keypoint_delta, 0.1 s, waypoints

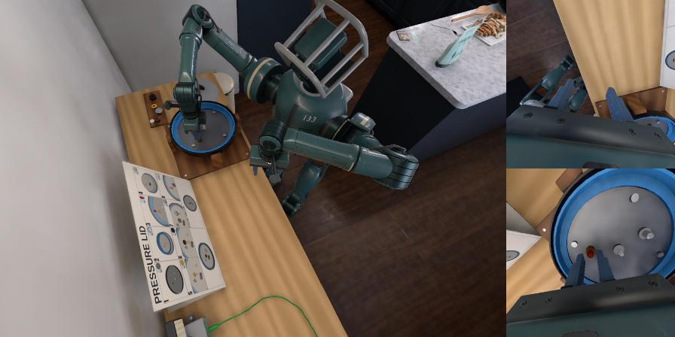R -192 767 559, 0 100 0, 2 0 100, 23. L 64 707 363, 0 100 0, -99 0 12, 60. Base. Camera 901, 2 88 47, 100 -3 0

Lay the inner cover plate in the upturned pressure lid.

R497471522500499484501499515 L500500500501500501500500499 B500500500
